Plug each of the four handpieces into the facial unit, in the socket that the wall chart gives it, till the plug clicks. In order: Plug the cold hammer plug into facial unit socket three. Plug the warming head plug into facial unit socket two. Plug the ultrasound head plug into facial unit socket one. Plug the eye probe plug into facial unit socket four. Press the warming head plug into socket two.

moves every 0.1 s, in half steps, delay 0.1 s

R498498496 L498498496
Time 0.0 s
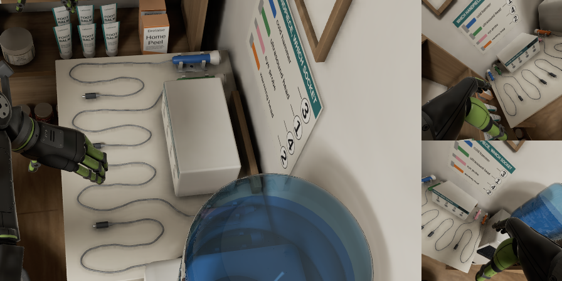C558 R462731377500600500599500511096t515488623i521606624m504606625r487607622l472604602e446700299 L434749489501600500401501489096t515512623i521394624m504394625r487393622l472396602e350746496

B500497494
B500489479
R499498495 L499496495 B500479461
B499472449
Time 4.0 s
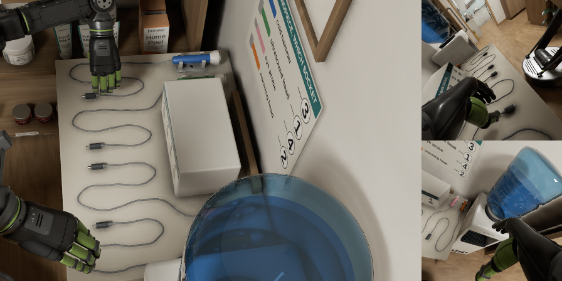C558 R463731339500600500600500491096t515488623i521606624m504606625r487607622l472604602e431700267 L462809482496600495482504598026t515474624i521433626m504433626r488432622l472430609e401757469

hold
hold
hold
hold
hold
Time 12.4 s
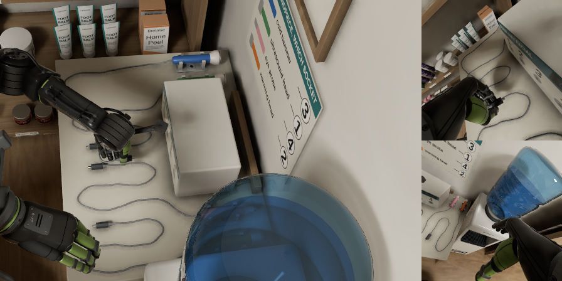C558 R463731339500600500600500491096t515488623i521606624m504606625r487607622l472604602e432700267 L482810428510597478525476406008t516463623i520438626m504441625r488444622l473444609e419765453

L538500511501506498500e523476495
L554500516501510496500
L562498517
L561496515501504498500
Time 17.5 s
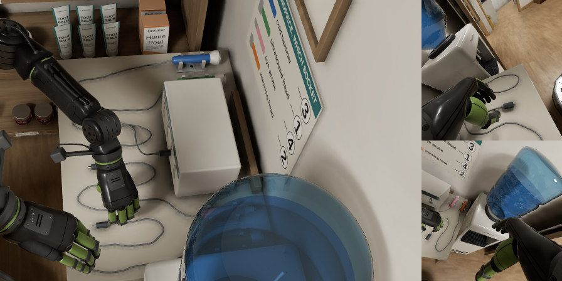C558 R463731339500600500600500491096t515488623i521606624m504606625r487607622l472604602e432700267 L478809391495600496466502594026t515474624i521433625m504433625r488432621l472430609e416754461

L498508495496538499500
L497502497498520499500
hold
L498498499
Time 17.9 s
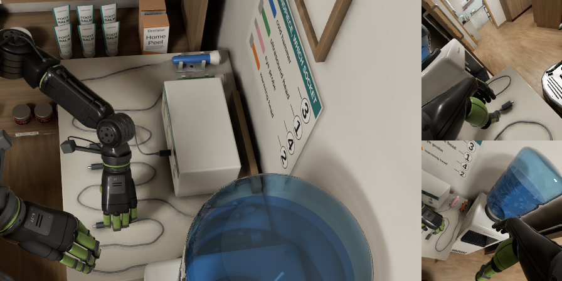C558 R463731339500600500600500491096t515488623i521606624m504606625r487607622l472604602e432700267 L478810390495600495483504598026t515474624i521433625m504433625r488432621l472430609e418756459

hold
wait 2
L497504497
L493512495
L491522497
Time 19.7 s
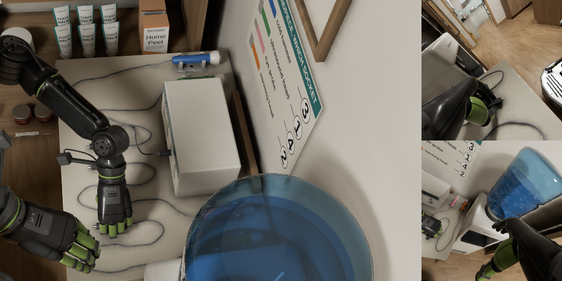C558 R463731339500600500600500491096t515488623i521606624m504606625r487607622l472604602e432700267 L476822389495600496482503598009t515462622i521437625m504439623r488440622l472438609e417760458

hold
Lt503483493i500513496m501504499r500502500l500502500
L498496499e504492501
L497486501500492500500
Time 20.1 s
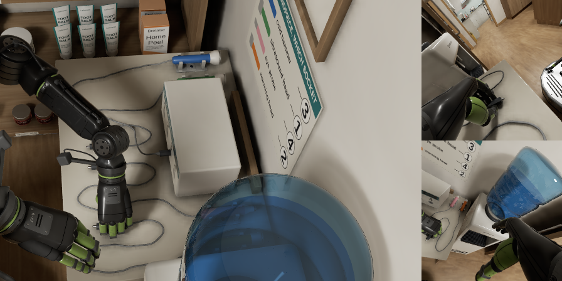C558 R463731339500600500600500491096t515488623i521606624m504606625r487607622l472604602e432700267 L476821389495600496481503598009t515462622i522437625m505439624r488440622l472440609e417760458

L498474506503482499500
L499470510504464499500
L501472515504446499500
L500476519504438501500
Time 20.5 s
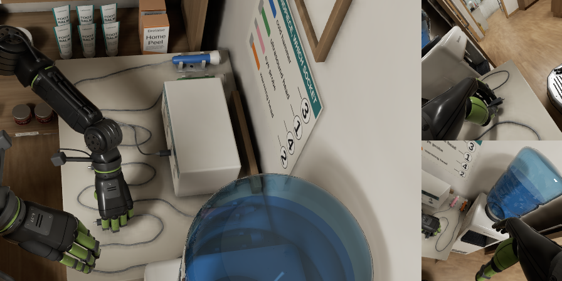C558 R463731339500600500600500491096t515488623i521606624m504606625r487607622l472604602e432700267 L476816393496600498452500588009t515462622i522437625m505439624r488440622l472440609e413755463

L498478523506434502500
L501480528506432502500
L502480532503428503500
L503482539502422505500
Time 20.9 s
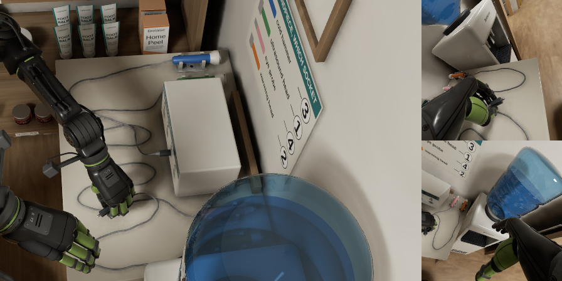C558 R463731339500600500600500491096t515488623i521606624m504606625r487607622l472604602e432700267 L476812399494600499415496552009t515462622i522437625m505439624r488440622l472440609e408752468

L505482548504416506500
L505482559504406506500
L506484568502398507500
L506488574499394508500e508504494
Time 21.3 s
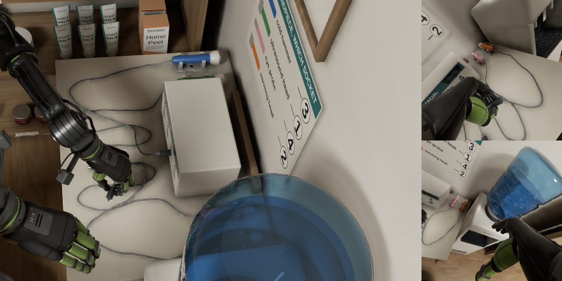C558 R463731339500600500600500491096t515488623i521606624m504606625r487607622l472604602e432700267 L477809411491599495401491494009t515462622i522437625m505439624r488440622l472440609e406753469

L505490578499394508500e516502491
L505494578499394508500
L504498575497394508500
L502502573494394506500
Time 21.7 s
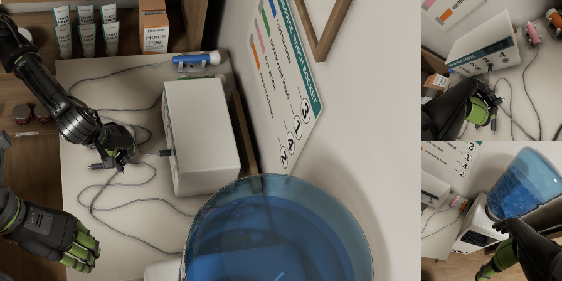C558 R463731339500600500600500491096t515488623i521606624m504606625r487607622l472604602e432700267 L479808429494599485443484420009t515462622i522437625m505439624r488440622l472440609e408754467

L501504570494394506500
L497508563492398506500e519514481
L497508552493406502500e519510483
L498506537496426501500
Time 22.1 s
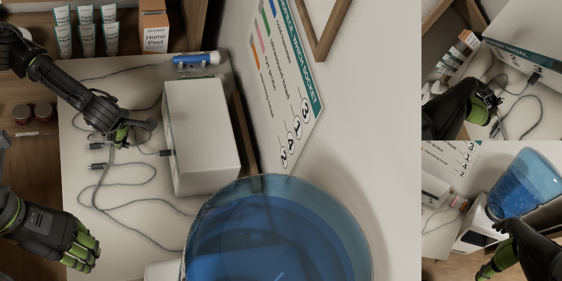C558 R463731339500600500600500491096t515488623i521606624m504606625r487607622l472604602e432700267 L479810441504597478504478403009t515462622i522437625m505439624r488441622l472440609e411757463

L499504521496450501500
L497500509498474499500
L497498501
L499498497502500501500
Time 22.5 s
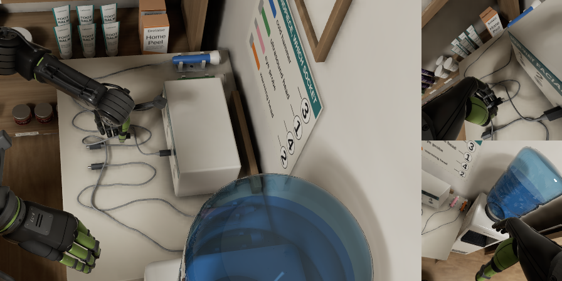C558 R463731339500600500600500491096t515488623i521606624m504606625r487607622l472604602e432700267 L480811444509597478527476407009t515462622i522437625m505439624r488441622l472440609e413758462

L499498497
hold
L508496501
L520496503499500502500
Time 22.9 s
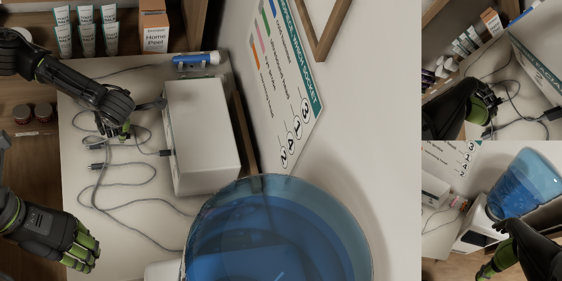C558 R463731339500600500600500491096t515488623i521606624m504606625r487607622l472604602e432700267 L481811445508597478527477407009t515462622i522437625m505439624r488441622l472440609e413758461

L539498505499500504500
L552498508501500504500
L562496511501500504500
L562494511
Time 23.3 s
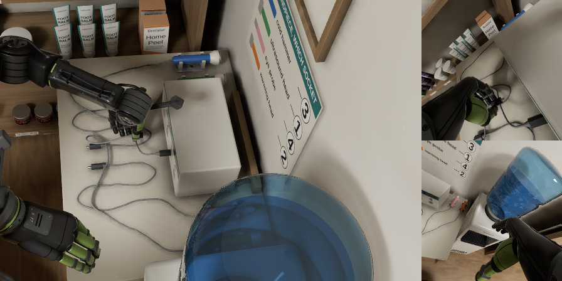C558 R463731339500600500600500491096t515488623i521606624m504606625r487607622l472604602e432700267 L491811447505597477528477407009t515462622i522437625m505439624r488441622l472440609e422758454

L551496507
L535496504
L522496503
L514496503
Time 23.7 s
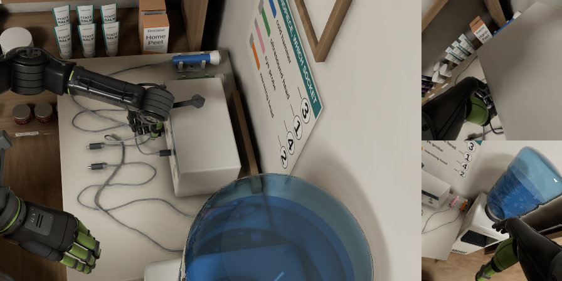C558 R463731339500600500600500491096t515488623i521606624m504606625r487607622l472604602e432700267 L500811448505597477528477407009t515462622i522437625m505439624r488441622l472440609e429757448

L510496501
L509496499
L507496498
hold
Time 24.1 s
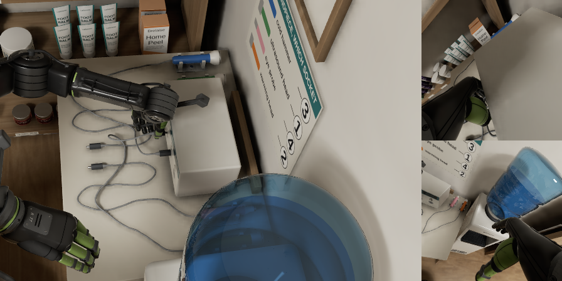C558 R462731339500600500600500491096t515488623i521606624m504606625r487607622l472604602e432700267 L501811449505597477528477407009t515462622i522437625m505439624r488441622l472440609e430756446

hold
hold
L509496499t503481492i499515495m500506498r500502500l500501500
L513496500t503480492
L515494499i499516495
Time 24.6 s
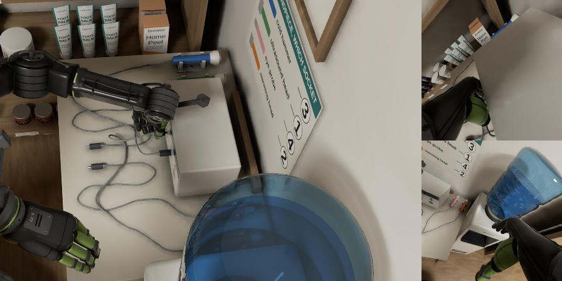C558 R462731339500600500600500491096t515488623i521606624m504606625r487607622l472604602e432700267 L502811449504597477528477407008t514461622i522437625m504438624r487440622l472441609e431756445

L516494497m500507498r500503499
L518494496t505480492r500504499l501501500
L518494496
L518494496t506479491i498517494m501508497
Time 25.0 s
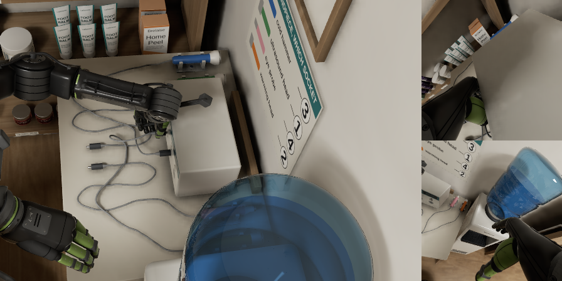C558 R462731339500600500600500491096t515488623i521606624m504606625r487607622l472604602e432700267 L503811449504597478528477407008t512461622i522437626m504438625r487440623l472442609e432755443

hold
L516492497
hold
hold
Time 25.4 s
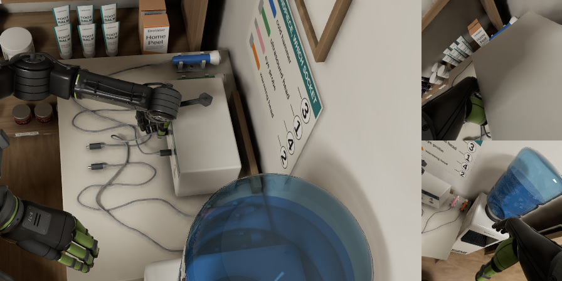C558 R462731340500600500600500491096t515488623i521606624m504606625r487607622l472604602e432700267 L504811449506597478528477407008t512461622i520437626m504438625r487441623l473442609e432755444

hold
L506494496r501504499
L501496496t505487495i500512496m500505498r501501499l499498500
L501496496t503501500i500503498m500499499r500495499l499492500
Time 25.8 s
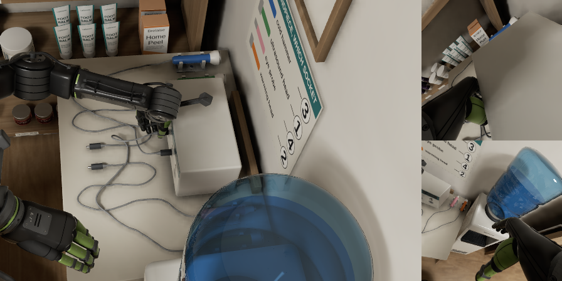C558 R463731339500600500600500491096t515488623i521606624m504606625r487607622l472604602e432700267 L504811449506597478528477407009t513462622i521437626m504438625r487440623l472441609e432756444

L499492497t502511502i500496499m500495500r500492499l499489500
L489480494t502513502i500495500m500494500r500492499l500491500
L475468492501506503500t502512502r500495500
L461464491504534501500t501507501e463490551
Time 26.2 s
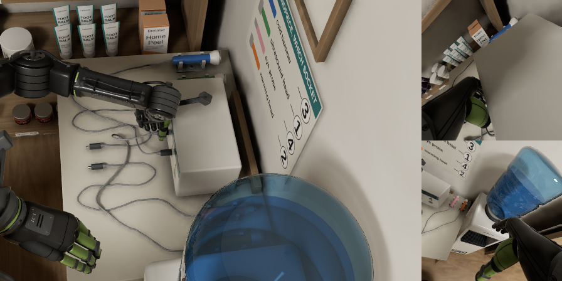C558 R463731339500600500600500490096t515488623i521606624m504606625r487607622l472604602e432700267 L502808449506597478526477406026t515474624i521433625m504432625r487432622l472431609e430755447

L450466491506566500500t500501500
L446472490506590500500m500501500
L447482488506600500500t500498500i500501500
L450490487505604498500
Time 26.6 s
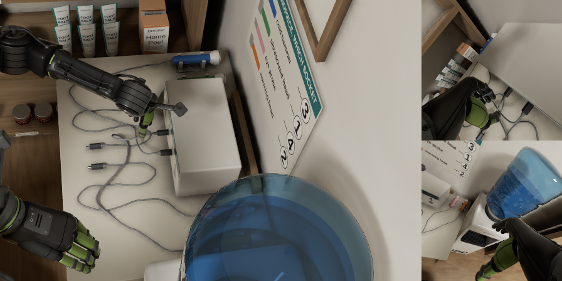C558 R462731339500600500600500491096t515488623i521606624m504606625r487607622l472604602e432700267 L490802447493599485458483411026t515474624i521433625m504433625r487432622l472430609e415752463

L451494487504606495500
L451496489502604494500
L451498489502604494500
L455500491500600494500
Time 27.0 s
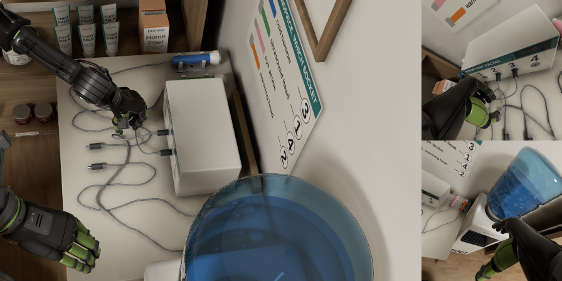C558 R463731339500600500600500491096t515488623i521606624m504606625r487607622l472604602e432700267 L481802445489599494410488458026t515474624i521433625m504433625r487432622l472430609e397743475

L460504493496594492500
L468504493496582492500
L476504496496572494500
L480506497495564496500
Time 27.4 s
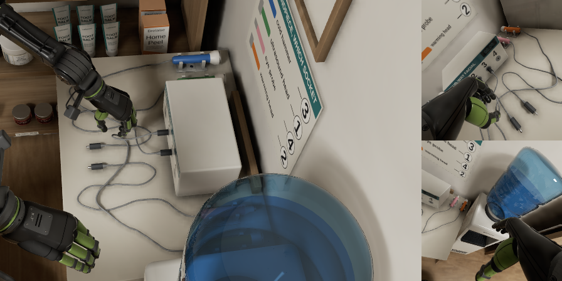C558 R463731339500600500600500491096t515488623i521606624m504606625r487607622l472604602e432700267 L474804444492600499404493526026t515474624i521433625m504433625r487432622l472430609e387734479

L484506499495558496500
L484506499495554496500
L484508499495556496500
L485508499495562496500
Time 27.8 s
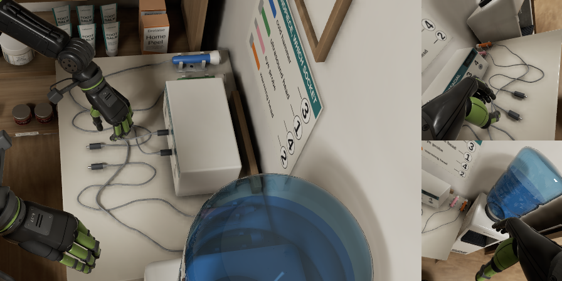C558 R463731339500600500600500491096t515488623i521606624m504606625r487607622l472604602e432700267 L471805444494600498419496558026t515474624i521433625m504433625r487432622l472430609e386734480

L488510498495568496500
L489514496492576497500e539536486
L491518497492580497500
L494512498494568498500
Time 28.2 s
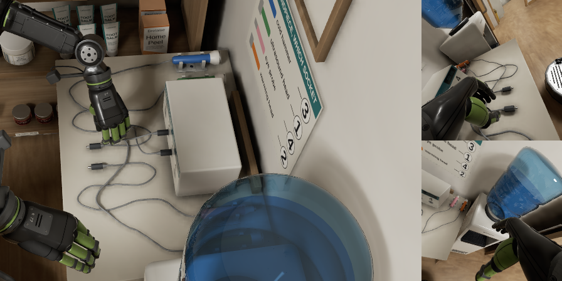C558 R463731339500600500600500491096t515488623i521606624m504606625r487607622l472604602e432700267 L469809444496600496467502594026t515474624i521433625m504433625r487432622l472430609e394741477

L494510498496548499500
L499504497498526499500
hold
hold
